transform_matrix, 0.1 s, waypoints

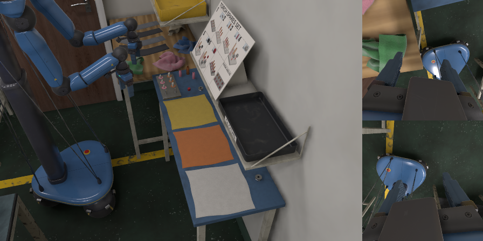R 443 -158 149, 0 0 -100, 39 -92 0, 77. L 545 157 144, 0 0 -100, -42 -91 0, 77. Base. Camera 393 -1587 1196, 17 72 -68, 96 -27 -4
right matrix: 0.920 0.391 -0.002 0.443 0.391 -0.920 -0.003 -0.158 -0.003 0.002 -1.000 0.149; gripper: 0.077
left matrix: 0.908 -0.419 -0.001 0.545 -0.419 -0.908 0.002 0.157 -0.001 -0.001 -1.000 0.144; gripper: 0.077
base: 0.000 0.000 0.000

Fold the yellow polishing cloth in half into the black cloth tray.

right matrix: 0.822 0.569 0.007 0.451 0.569 -0.823 0.002 -0.146 0.007 0.002 -1.000 0.142; gripper: 0.074
left matrix: 0.794 -0.608 0.000 0.535 -0.608 -0.794 0.002 0.145 -0.001 -0.002 -1.000 0.138; gripper: 0.074
